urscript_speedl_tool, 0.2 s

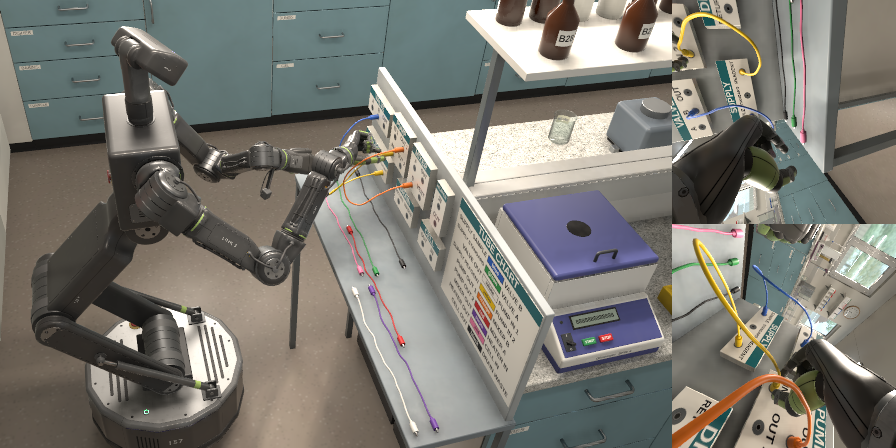R 201 1155 1630, 93 26 28, -29 0 96, 10, tips 15 29 124, 15 65 126, 7 44 70, -10 41 65, -21 39 59. L -8 1310 1761, 6 59 80, -100 0 8, 11, tips 15 -28 124, 15 -66 126, 7 -43 74, -10 -40 66, -21 -39 60. Base. Camera 1373, 5 66 75, 100 -7 0

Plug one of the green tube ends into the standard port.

speedl(in_tool([-0.028, -0.020, -0.161, 0.04, 0.07, 0.02]), a=5) # right
rq_move(231) # right
set_thumb([0.000, 0.000, 0.000]) # right
set_index([0.001, -0.010, -0.002]) # right
set_middle([0.000, 0.003, 0.005]) # right
set_ring([0.000, 0.000, 0.000]) # right
set_little([0.000, 0.000, 0.000]) # right
speedl(in_tool([0.030, -0.169, 0.069, -0.39, -0.03, -0.32]), a=5) # left
rq_move(225) # left
set_thumb([0.000, 0.000, 0.000]) # left
set_index([0.000, 0.000, 0.000]) # left
set_middle([0.000, 0.000, 0.000]) # left
set_ring([0.000, 0.000, 0.000]) # left
set_little([0.000, 0.000, 0.000]) # left
set_base([0.000, 0.000, 0.00])
